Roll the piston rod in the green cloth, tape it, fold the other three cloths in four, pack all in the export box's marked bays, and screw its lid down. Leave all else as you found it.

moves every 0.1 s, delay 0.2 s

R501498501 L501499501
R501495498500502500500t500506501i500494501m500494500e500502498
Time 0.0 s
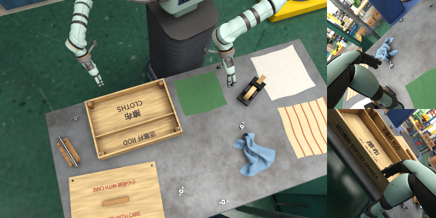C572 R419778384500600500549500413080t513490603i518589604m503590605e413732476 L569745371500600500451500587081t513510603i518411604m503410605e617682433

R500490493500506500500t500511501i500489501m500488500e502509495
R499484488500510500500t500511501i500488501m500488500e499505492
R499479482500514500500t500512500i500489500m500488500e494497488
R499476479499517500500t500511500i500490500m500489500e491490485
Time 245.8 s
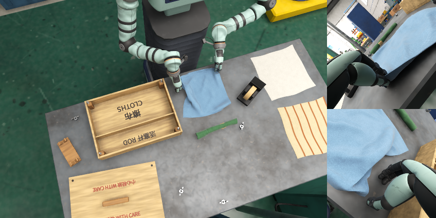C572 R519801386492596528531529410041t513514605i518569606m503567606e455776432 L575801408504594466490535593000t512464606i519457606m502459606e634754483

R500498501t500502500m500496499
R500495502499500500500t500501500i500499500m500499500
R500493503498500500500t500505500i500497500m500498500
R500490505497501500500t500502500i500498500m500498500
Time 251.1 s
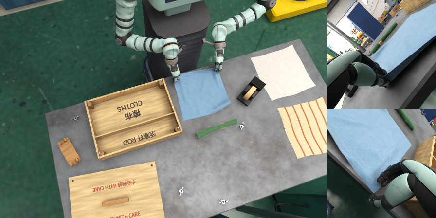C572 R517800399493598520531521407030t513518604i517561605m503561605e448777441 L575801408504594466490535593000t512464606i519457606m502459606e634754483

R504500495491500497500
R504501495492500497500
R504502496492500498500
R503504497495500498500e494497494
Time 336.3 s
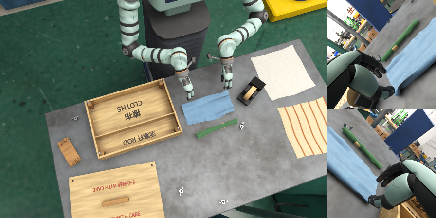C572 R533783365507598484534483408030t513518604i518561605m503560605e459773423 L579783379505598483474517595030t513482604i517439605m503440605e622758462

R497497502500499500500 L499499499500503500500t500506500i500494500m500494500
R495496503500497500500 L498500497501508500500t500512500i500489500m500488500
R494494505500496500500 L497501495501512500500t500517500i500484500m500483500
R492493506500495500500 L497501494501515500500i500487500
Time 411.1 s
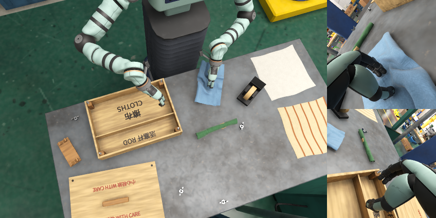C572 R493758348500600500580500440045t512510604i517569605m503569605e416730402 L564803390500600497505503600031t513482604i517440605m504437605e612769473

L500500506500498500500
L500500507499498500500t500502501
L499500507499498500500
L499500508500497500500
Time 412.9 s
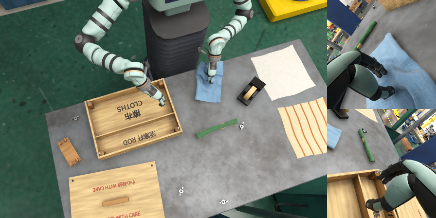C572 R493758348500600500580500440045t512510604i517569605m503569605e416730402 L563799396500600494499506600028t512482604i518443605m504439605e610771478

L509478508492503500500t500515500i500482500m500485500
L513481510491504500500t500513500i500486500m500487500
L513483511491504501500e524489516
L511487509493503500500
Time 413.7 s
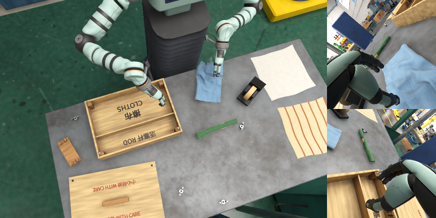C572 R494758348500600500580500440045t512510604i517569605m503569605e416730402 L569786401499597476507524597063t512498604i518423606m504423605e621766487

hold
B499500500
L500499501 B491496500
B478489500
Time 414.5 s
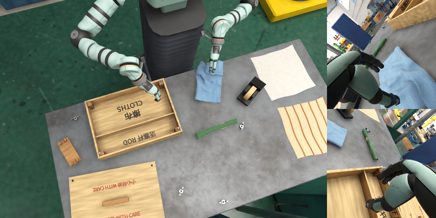C572 R481758361500600500580500440045t512510604i517569605m503569605e405730413 L557785414499597476507524597063t512498604i518423606m504423605e611766498

hold
hold
hold
hold
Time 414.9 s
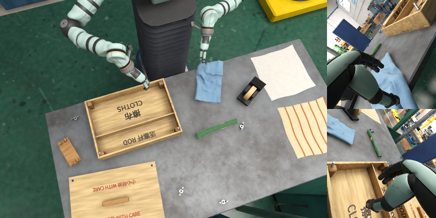C572 R478758364500600500580500440045t512510604i517569605m503569605e401730418 L554786417499597476507524597063t512498604i518423606m504423605e606766502

hold
hold
hold
hold
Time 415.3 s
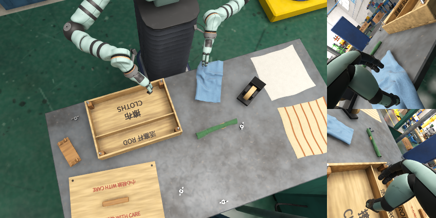C572 R478758365500600500580500440045t512510604i517569605m503569605e401730418 L554786417499597476507524597063t512498604i518423606m504423605e606766502

hold
hold
L504501506497500500500t500496500i500501499m500503500
L505502513493500501500t500494500i500504499m500505500
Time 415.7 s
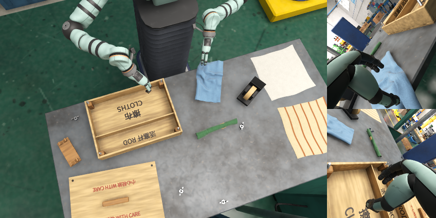C572 R479759364500600500580500440045t512510604i517569605m503569605e401730418 L555786416499597476507524597063t512498604i518423606m504423605e606766502

L508503520489500501500i500504500
L512505523486500501500t500498500i500502500m499500500
L513507524485501502500t501492500i499506500m500502500
L513508523485501502500t500499500i500503500m500502500
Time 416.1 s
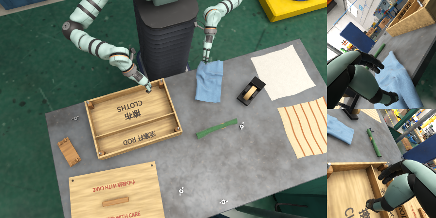C572 R478758364500600500580500440045t512510604i517569605m503569605e401730418 L558788423498592462506538592054t512493604i518427605m504427605e609764517

L512509521485501501500t500494500i500504500m500503500
L511511518485500501500t500502500i500499500
L509513514485500502500
L507513510484501502500i500499500
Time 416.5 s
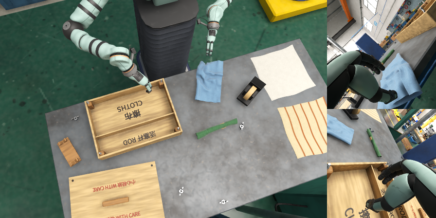C572 R479758364500600500580500440045t512510604i517569605m503569605e401730418 L563792431495581442506558581047t513489604i518431605m503429605e605761538

L506514508485502501500
L507519509489501500500
L508522511490501500500
L507518509487501501500
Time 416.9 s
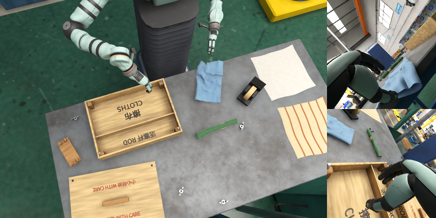C572 R478758364500600500580500440045t512510604i517569605m503569605e401730418 L566799435493568427506573568049t513491604i518430605m503429605e565768552

L507513506487500502500
L506508503491499501500e493504490
L504504502495500500500
hold
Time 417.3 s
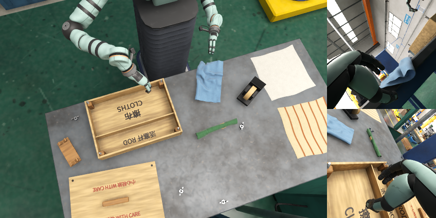C572 R478758364500600500580500440045t512510604i517569605m503569605e401730418 L569805437492555417505584554049t513491604i518430605m503429605e550771546

hold
hold
hold
hold
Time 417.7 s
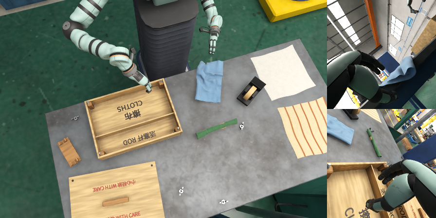C572 R478758364500600500580500440045t512510604i517569605m503569605e401730418 L569806438491553416506585553049t513491604i518430605m503429605e551771546

R507501505499499499500t500504500i500497500m500497500 L501498499501500500500t500503500i500497500m500497500
R514504511498497497500t500509500i500491500m500491500 L500498497502500500500t500508500i500492500m500493500e507500502
R521506517498495496500t500512500i500488500m500488500 L500498495503500500500m500493500e512500503
R527508521497494495500t500511500i500488500m500488500 L500497494504500500500i500495500e513500503
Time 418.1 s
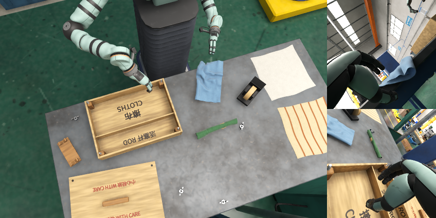C572 R481760366502600499581498442040t512513605i517566605m503566605e402732419 L569806437491555417506584554054t513494604i518427605m503427605e552771546

R530510522497494494500t500503500i500497500m500498500 L500497493505500499500e514500502
R530510522497493493500t501507498i500495499m500498499 L500497493505500499500e516501502
R529510522496493493500t500501500i500497500m500498500 L499496493505500500500e518500501
R529510522496494494500t500503500i500496500m500495500 L499497493505500500500e519500500
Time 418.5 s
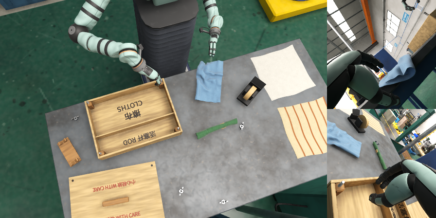C572 R495765376512599495586486451020t513524604i517555605m503557605e406741421 L569805433492561421506579561064t513499604i518422605m503422605e559771547

R529510522497494494500t500502501 L499497493505500499500e520500499
R529511522497493494500t500504499i500497499m500499499 L499497493505500499500
R529511522497493494500t501514496i500490497m500496498 L500497493504500500500
R529512521497494494500t500503499i500498500m500499500 L500497493503500500500
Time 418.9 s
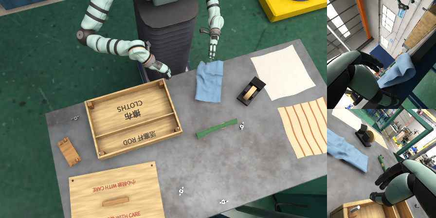C572 R507770385521597491589478460014t513526604i517552605m503553605e412751424 L568805430492567426507574566065t513499604i518422605m503422605e567771547

R529513520497494494500t501508498i500496499m500497500 L498498493503500500500
R529514519498494494500t499494502i500505501m500501501 L499498494503500499500
R529516517498495495500i500504501 L499499494
R529517516498495495500e521519513 L498499494
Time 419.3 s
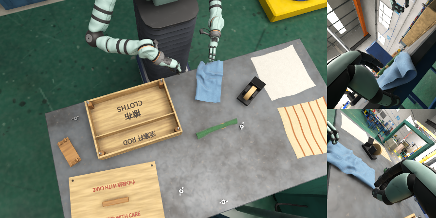C572 R520776393530595490590468469003t513533602i517548604m503551604e419760429 L568804427493570429507571570065t513499604i518422605m503422605e576771544

R528518516498495495500 L498499494
R528518516499495495500 L498499494
R528518515499495495500 L498500494
R528518515498496495500 L498500494
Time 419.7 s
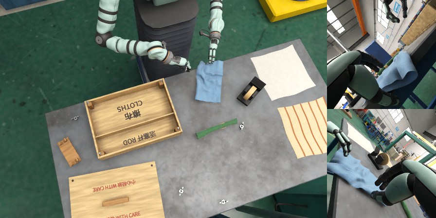C572 R533784400538592491589461477012t512527604i517552605m503552605e428767434 L567805424493571429507571570065t513499604i518422605m503422605e577772541

R528519514499496496500 L499500494
R527520513499496496500 L499499495
R526522508499497497500 L499499497
R524523504499498498500 L499499498
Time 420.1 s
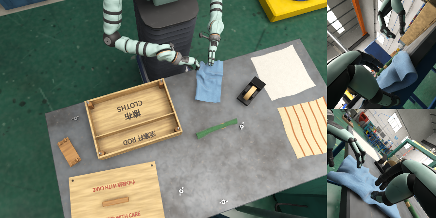C572 R546793407544589492588455483012t512527604i517552605m503552605e437771436 L567805421493570429507571570065t513499604i518422605m503422605e578773539

R517518501
R510511499
R504504499
R500500501
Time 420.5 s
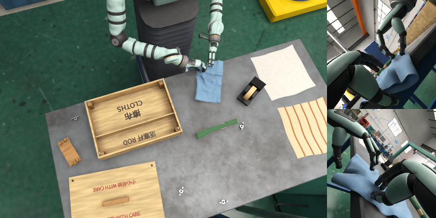C572 R554802407546588492587453485012t512527604i517552605m503552605e444771436 L567805421493571429507571570065t513499604i518422605m503422605e578773538

hold
Rt501497501
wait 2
Rt501496501 L499498500
L498498500
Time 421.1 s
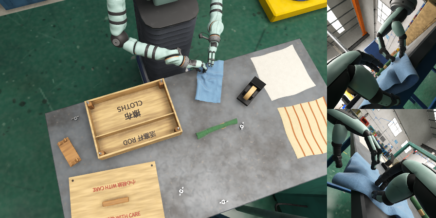C572 R554802407546588492587453485011t512528604i517552605m503552605e445771436 L567805421493571429507571570065t513499604i518422605m503422605e578773538

Rt501495501
hold
hold
Rt501495501 L500500500
L500502500
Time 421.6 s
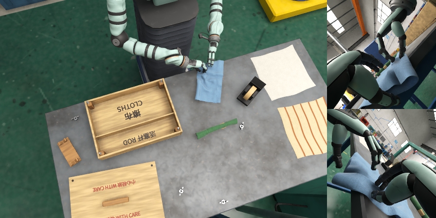C572 R554802407546588492587453485011t513528604i517552605m503552605e445771436 L566805421493571429507571570065t513499604i518422605m503422605e578773538

Rt501494501 L499504501
R499501500 L499506501
L500507501
L500506500
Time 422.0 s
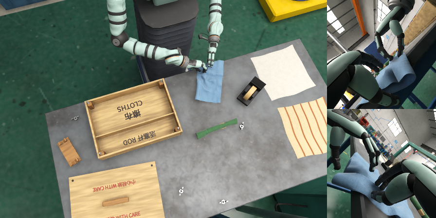C572 R554802407546588492587453485011t513528604i517552605m503552605e445771436 L566807421493570429507571570065t513499604i518422605m503422605e575774538

R500501501t501493502 L500504500
L500502500
hold
Rt501492502
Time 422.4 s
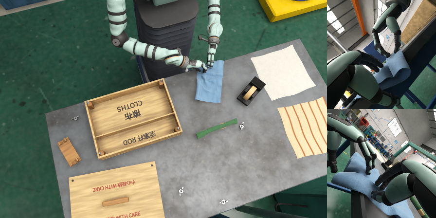C572 R554802407546588492587453485011t513528604i517552605m503552605e445771436 L566810421493570429507571570065t513499604i518422605m503422605e572775537

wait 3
Rt501491501 L501499500
L503499500
L505499500
Rt501491502 L507498500
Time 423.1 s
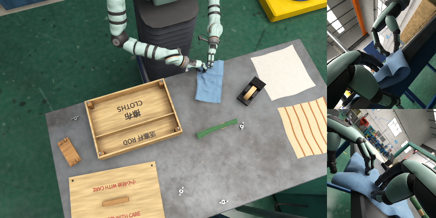C572 R554802407546588492587453485011t513527604i517552605m503552605e445771436 L567810421493571429507571570065t513499604i518422605m503422605e572775537

Rt501491502 L507498500
L507499500
Rt501490502 L508499500
L508498500
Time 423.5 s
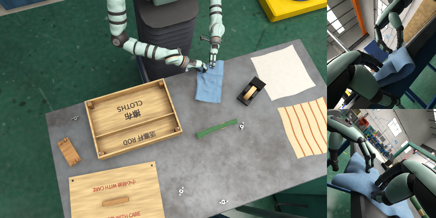C572 R554802407546588492587453485012t513527604i517552605m503552605e445771436 L570810421493570429507571570065t513499604i518422605m503422605e574775537

L507498500
L506499500
L505499500
L503499500
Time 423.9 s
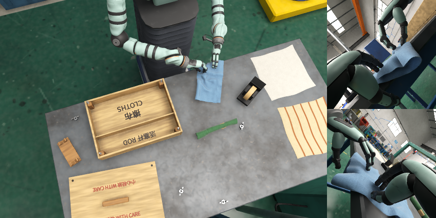C572 R554802407546588492587453485012t513527604i517552605m503552605e445771436 L573810421493570429507571570065t513499604i518422605m503422605e577774537

hold
hold
L498497500
L495496501
Rt501489501 L491495501
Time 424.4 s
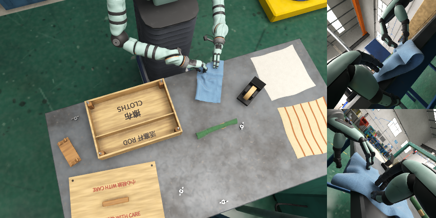C572 R554802407546588492587453485012t513527604i517552605m503552605e445771436 L574810420493570429507571570065t513499604i518422605m503422605e577774537

L489494500
L488496500
Rt501489502 L488499500
Rt500498501i500498500 L488501500
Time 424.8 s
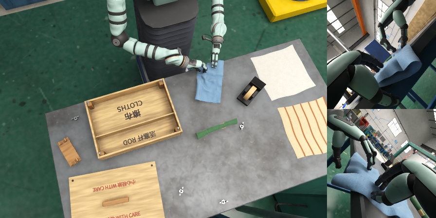C572 R554802407546588492587453485012t513526604i517552605m503552605e445771436 L570808421493571429507571570065t513499604i518422605m503422605e576774537

Rt501506499i500495499m500498500 L490503500
Rt501511497i500492498m500497499 L494504501
Rm500496499 L498503501
Rt500504499i500497499m500498499
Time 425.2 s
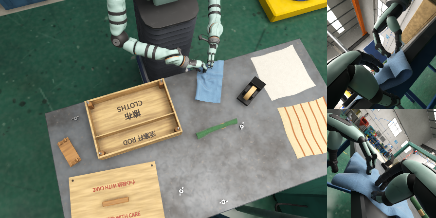C572 R554802407546588492587453485008t513530603i517549605m503551605e445771436 L566810420493570429507571570065t513499604i518422605m503422605e572775537

Rt500499501i500501500m500499500 L500500500
Rt500496502
Ri500502501m500501501
Rt500497501
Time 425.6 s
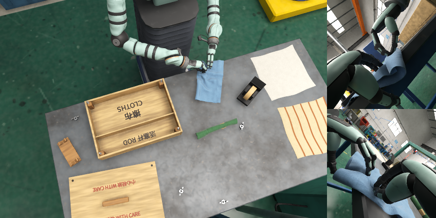C572 R554803407546588492587453485001t513534603i517546604m503549604e445771436 L566811420493570429507571570065t513499604i518421605m503421605e571775537

Rm500500501
hold
Rt499498500 Li500501500
Rt499497501 L500499501
L501499501
L503499500
L506499500
L507499500i499502501m501501501
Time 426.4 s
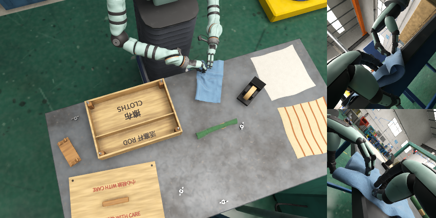C572 R554803407546588492587453485003t513532604i517547605m503549605e445771436 L566811421493570429507571570065t513499604i518421605m503421605e572775537

L507499500
L507499500
Rt500497501i500502501m500501500 L507499500m500502500
Rt500493501i500505501m500503500 L507499499
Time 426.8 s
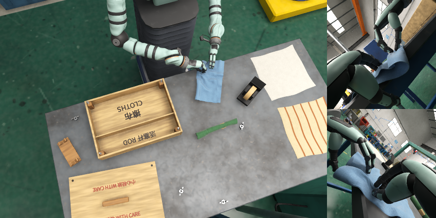C572 R554803407546588492587453485003t513532604i517547605m503549605e445771436 L570811421493570429507571570066t513499604i518421606m504421606e574775537

Rt500492501 L507499499
Rt499491501i500503500 L506499500i500502500m499501499
Rt499491501 L504499501
Rt499491502m500501500 L502500501
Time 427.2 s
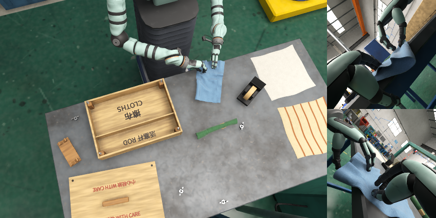C572 R554802407546588492587453485009t513530603i517552606m503551605e445771436 L573810420493570429507571570065t513499604i517422606m504422606e576775536

Rt499491502 L501500500m499501500
Rt499491502
Rt499490502 L500499500
hold
R498498500t499490502 Li500502499
R495491500t499489502 L500498500
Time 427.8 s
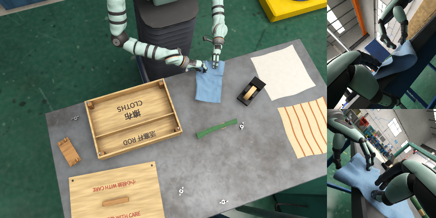C572 R554802407546588492587453485011t513529604i517552606m503552605e445771436 L573811420493570429507571570065t513499604i518422606m503422605e576774536

R491483499 L500496500
R487474498t499498501e489499500 L499494500
R482469496501501501500t500505499 L498494500498500501500i500499500m501500500
R477471493501503503500t501507499 L496496500496500501500i500498501m501499500
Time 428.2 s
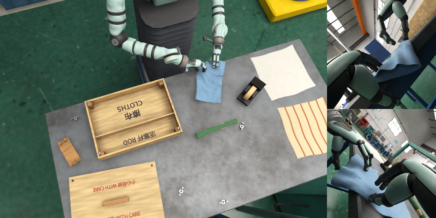C572 R551796406546588492587453485021t512519606i517552606m503552605e441771436 L573810420493571429507571570064t513499604i518424605m503423605e577774537

R472476489501504504500t501506499 L495498500494500501500e469505497
R470479487502504505500 L494500499492500500500m500499500
R470481486502505505500 L494501499491500500500
R470483485501505505500 L495501499492500501500
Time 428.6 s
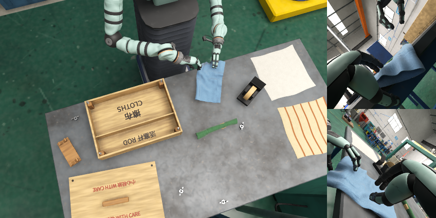C572 R541786403541591491588458480014t513525605i517552606m503552605e433768433 L572809420492565425506576565065t513499604i518421605m504422605e566776535

R470483485501505505500 L495501500492500501500
R470482485502505506500 L495501500491500501500
R470482485502505506500 L495501499492500501500
R471482485502505505500e482485492 L495500499493500501500
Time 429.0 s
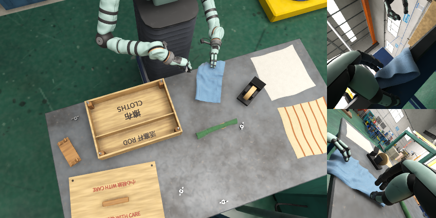C572 R527779396533594490590465472013t513526605i517552606m503552605e424762429 L570810419491555417506584554065t513499604i518422606m504422605e557777531

R471483484502506505500 L496500499493500501500
R471483483502507506500 L497500500494500501500
R472483483502507506500 L498500501496500501500
R472484481502507505500 Le503501499
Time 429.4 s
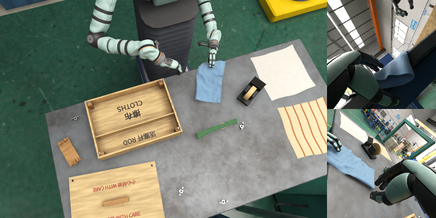C572 R514772388525596491589474464013t513526605i517552606m503552605e416755425 L568810418491545411504589545065t513499604i518422606m504422605e554778527

R472484481502508505500 L500499500499500500500
R472484481503508505500
R473484480503508505500
R473485480503509505500
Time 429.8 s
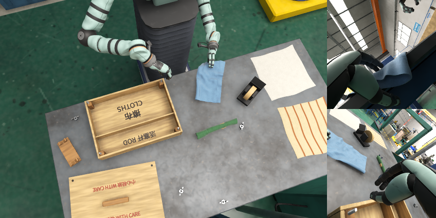C572 R499764378515599492586483451013t513526605i517552606m503552605e409745421 L567810418491542410504591542065t513499604i518422606m504422605e555778527

R475486481502508505500e491483495
R481489487501506504500e494489497
R489492493501503502500
R496495498500501501500
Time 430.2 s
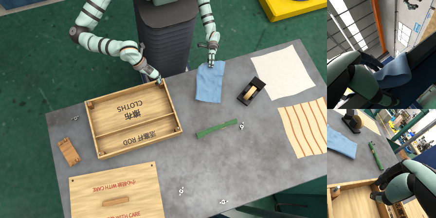C572 R488759370508600495581490441013t513526605i517552606m503552605e404738419 L567810418491542410504591542065t513499604i518422606m504422605e555778527

hold
R501499501
hold
hold
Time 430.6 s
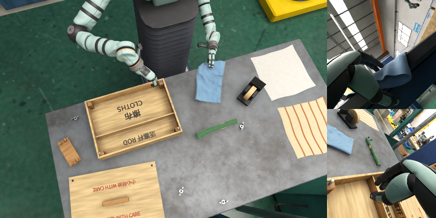C572 R487758369507600495580491441013t513526605i517552606m503552605e404737419 L567810418491542410504591542065t513499604i518422606m504422605e555778527

hold
R501498502
R502498503
L501498502
hold
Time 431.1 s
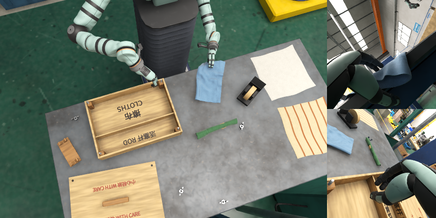C572 R488758369507600495580491441013t513526605i517552606m503552605e404737419 L567810418491542410504591542065t513499604i518422606m504422605e555778527

hold
Lt500498500m500501500e505499502
L501498501t500492500i500506500m500507500
L501497502t500487500i500511500m500512500e505499503
